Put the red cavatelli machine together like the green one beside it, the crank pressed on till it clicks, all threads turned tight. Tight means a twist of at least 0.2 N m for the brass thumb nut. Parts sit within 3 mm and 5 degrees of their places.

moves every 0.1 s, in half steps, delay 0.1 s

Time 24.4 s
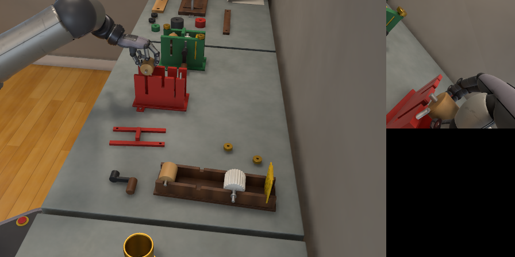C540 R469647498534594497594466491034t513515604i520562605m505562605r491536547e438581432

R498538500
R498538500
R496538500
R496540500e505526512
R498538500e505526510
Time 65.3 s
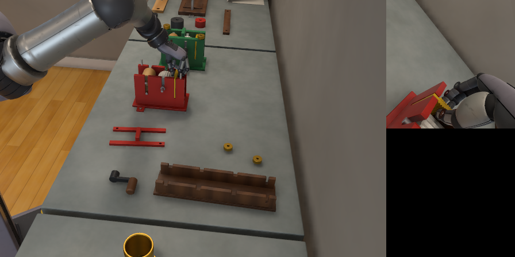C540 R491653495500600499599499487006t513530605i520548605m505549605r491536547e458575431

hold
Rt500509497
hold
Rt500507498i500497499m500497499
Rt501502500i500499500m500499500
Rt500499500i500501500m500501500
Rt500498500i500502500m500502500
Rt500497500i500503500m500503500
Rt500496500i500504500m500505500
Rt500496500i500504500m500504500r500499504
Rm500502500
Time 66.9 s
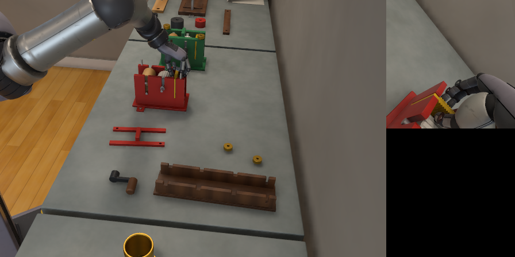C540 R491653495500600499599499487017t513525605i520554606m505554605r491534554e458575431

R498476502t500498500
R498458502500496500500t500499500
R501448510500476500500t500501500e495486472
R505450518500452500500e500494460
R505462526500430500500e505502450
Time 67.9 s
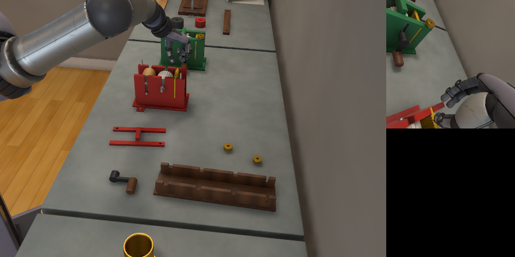C540 R490643501500600499589501546017t513524605i520554606m505554605r491534555e459575419

R458502502502400500500
R452502494502400500500
R447502483502400498500
R443502473502402498500e511560444
R442502461500402498500
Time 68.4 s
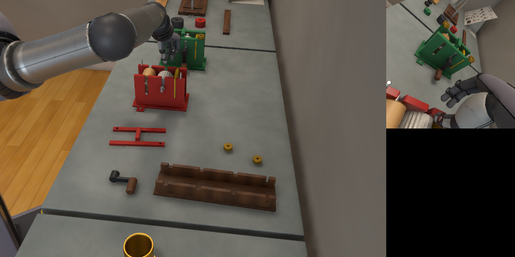C540 R482644501499600499539501592017t513524605i520554606m505554605r491534555e461582408

R443502449500400500500
R443502437500400500500
R446502427502398500500
R450504415502398500500
R457504406500398500500
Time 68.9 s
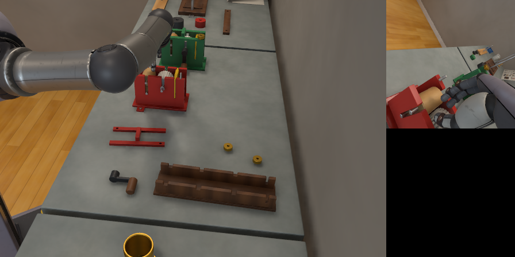C540 R471644491500600500472501596017t513524605i520554606m505554605r491534555e462593398

R465506396500400500500
R472510388498400500500e490528467
R482518383498400500500
R492528377498400500500
R504548380498404500500
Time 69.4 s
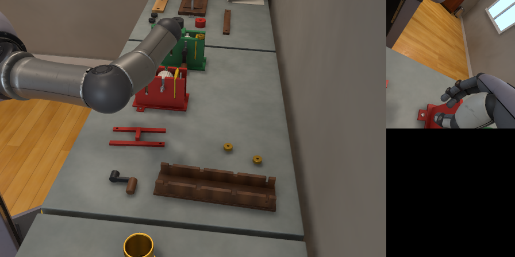C540 R464646470501600501417500556017t513524605i520554606m505554605r491534555e460599390

R510566386496412500500
R510576414496434500500
R509574444496456500500
R505554472
hold
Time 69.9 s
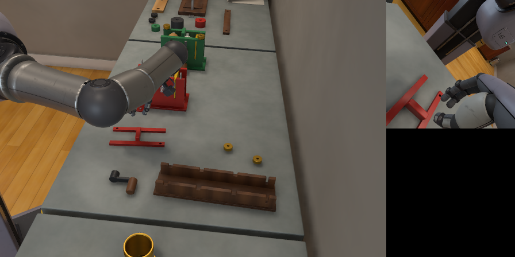C540 R466658450500600501400500505017t513524605i520554606m505554605r491534555e458604386

hold
hold
hold
hold
R492518500t500495500i500505500m500505500
R486536499
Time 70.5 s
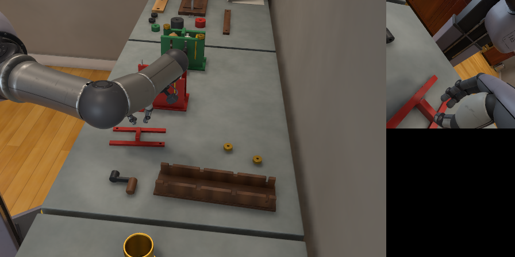C540 R466662448500600500400500500017t513524605i520554606m505554605r491534555e459605386

R484548499t500496500m500504500
R488550499
R492548502
R496542502
R498528502
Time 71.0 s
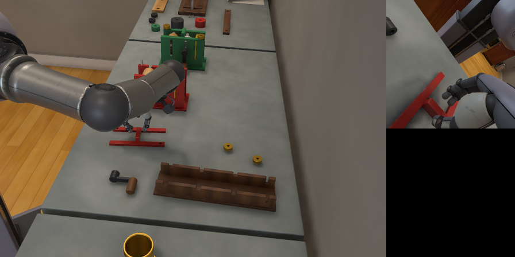C540 R464671448500600500400500500026t512520605i520559606m505559605r491534555e459607387

hold
hold
hold
R498500500
hold
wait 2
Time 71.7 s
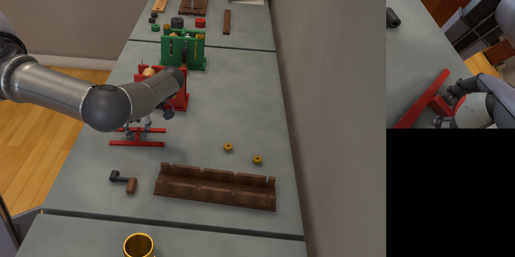C540 R464675448500600500400500501027t512520605i520559606m505559605r491534555e460608387

hold
R498500500
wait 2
Rt500505501i498497501m498497501
Rt500508500i498494499m498494498
Rt501509500
Rt501511498i499494498m499494497
Rt502511497i500494498m500494497
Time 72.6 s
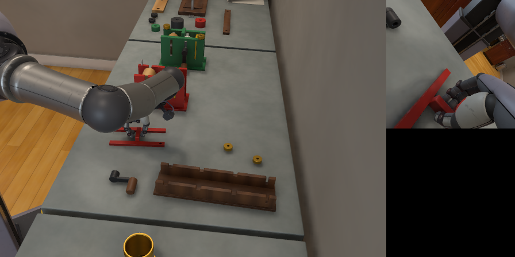C540 R464675448500600500400500501014t513527605i518554605m503553603r491534555e459608387

Rt501512497i500494498m500495498
Rt501512497i500494498m501495498
Rt500512497m501495498
Rt499512496
Rt499512496
Ri499494498
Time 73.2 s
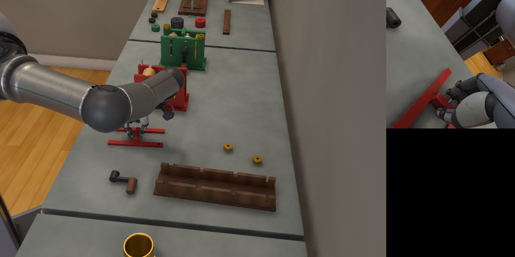C540 R464675448500600500400500501007t514531605i519552604m504551603r491534555e459608387

hold
hold
R500474504e498504496
R501448510e498494498
R508418532500502500500
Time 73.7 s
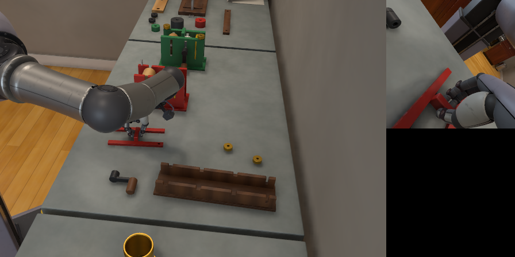C540 R464674448501600500400501500007t513531605i518552604m504551603r491534555e459608387

R515402557
R522392581500504502500
R527390598500506502500
R528388610500506500500
R530388616500508500500
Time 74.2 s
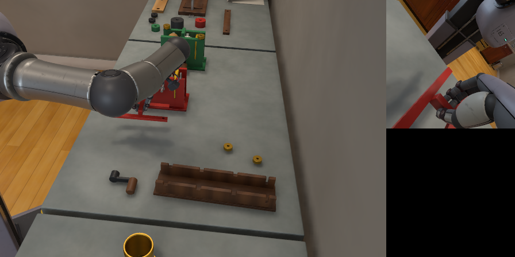C540 R468656459500600500400500502007t513531605i518552604m504551603r491534555e463602395

R532386620500508500500e520460615
R532394620500508500500
R532420624500506500500
R530456620502506500500
R523500591
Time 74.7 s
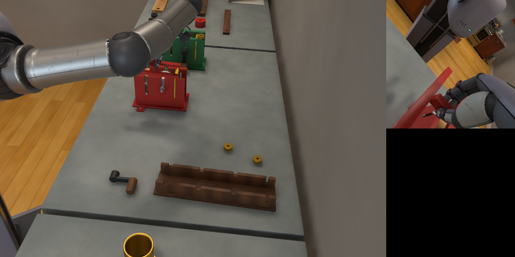C540 R475635483499600499400500508007t513531605i518552604m504551603r491534555e467593419

R513532555500504500500
R507536524
R502524508
hold
hold
